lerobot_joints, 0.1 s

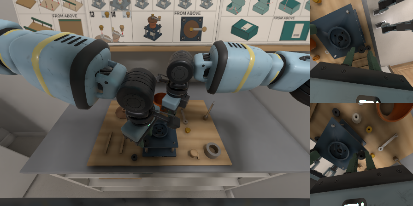R joints 123 24 -97 103 98 -86 -161, 459 -70 991, 0 0 -100, 85 -52 0, 22. L joints 139 18 -108 120 107 -70 154, 355 34 997, 0 0 -100, -85 53 -1, 37. Torso joints 435. Base. Head 0 46. Camera 179 0 1347, 70 0 -72, 0 -100 0
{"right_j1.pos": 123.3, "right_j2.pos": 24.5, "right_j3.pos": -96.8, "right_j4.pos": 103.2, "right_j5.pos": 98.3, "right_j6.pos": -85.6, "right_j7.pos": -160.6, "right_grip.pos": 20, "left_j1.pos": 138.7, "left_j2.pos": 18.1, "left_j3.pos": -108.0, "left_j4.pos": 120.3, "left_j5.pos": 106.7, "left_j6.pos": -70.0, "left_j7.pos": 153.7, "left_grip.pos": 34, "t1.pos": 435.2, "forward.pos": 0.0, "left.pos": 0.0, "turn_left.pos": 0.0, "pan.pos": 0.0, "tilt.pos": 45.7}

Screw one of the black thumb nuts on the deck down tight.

{"right_j1.pos": 122.9, "right_j2.pos": 24.4, "right_j3.pos": -97.0, "right_j4.pos": 103.0, "right_j5.pos": 97.9, "right_j6.pos": -85.4, "right_j7.pos": -160.8, "right_grip.pos": 0, "left_j1.pos": 137.9, "left_j2.pos": 17.9, "left_j3.pos": -108.9, "left_j4.pos": 120.5, "left_j5.pos": 105.4, "left_j6.pos": -69.3, "left_j7.pos": 154.1, "left_grip.pos": 35, "t1.pos": 435.2, "forward.pos": 0.0, "left.pos": -0.1, "turn_left.pos": 0.0, "pan.pos": 0.0, "tilt.pos": 45.6}
